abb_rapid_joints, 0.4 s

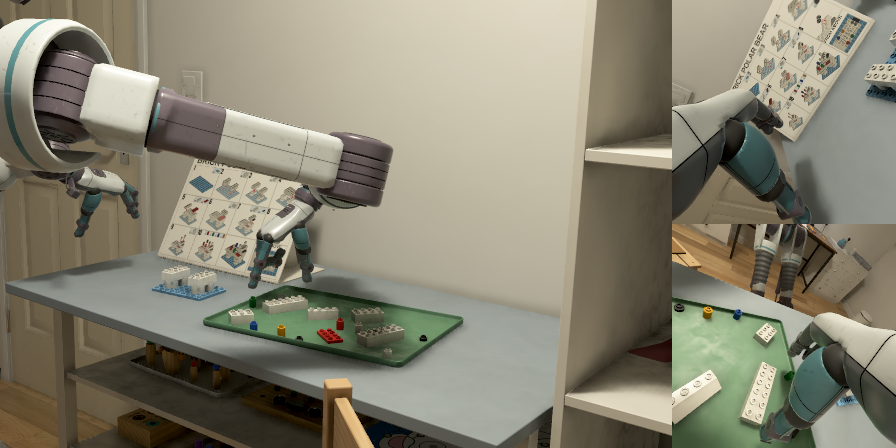R joints 92 58 -76 91 112 -93 -109, 620 -336 72, 1 2 -100, -76 65 1, 74, tips 21 -6 153, 21 123 155, 9 54 92. L joints 77 52 -67 129 13 -74 40, 679 148 142, 40 26 -88, -84 48 -24, 119, tips 22 14 152, 30 -130 154, 6 -130 154. Torso joints 429. Camera -1048 -1081 567, 92 34 -20, 35 -94 3
T_ROB_R: MoveAbsJ [91.7,58.0,-75.6,90.6,111.9,-93.4,-109.3], vmax, fine, tool0;
T_ROB_R: g_MoveTo 73.8;
T_ROB_R: Set_thumb [21.1,-5.5,153.3];
T_ROB_R: Set_index [21.5,122.9,154.7];
T_ROB_R: Set_middle [8.9,54.5,92.3];
T_ROB_L: MoveAbsJ [76.8,52.0,-66.7,129.4,12.8,-73.8,39.7], vmax, fine, tool0;
T_ROB_L: g_MoveTo 119.0;
T_ROB_L: Set_thumb [21.6,13.5,151.9];
T_ROB_L: Set_index [29.9,-129.7,153.6];
T_ROB_L: Set_middle [5.8,-130.2,154.5];
Set_torso [429.4];

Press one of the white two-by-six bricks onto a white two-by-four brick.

T_ROB_R: MoveAbsJ [91.4,57.0,-76.4,89.6,109.9,-95.3,-112.4], vmax, fine, tool0;
T_ROB_R: g_MoveTo 73.7;
T_ROB_R: Set_thumb [21.3,-5.2,153.4];
T_ROB_R: Set_index [21.5,121.6,154.7];
T_ROB_R: Set_middle [8.9,54.5,92.4];
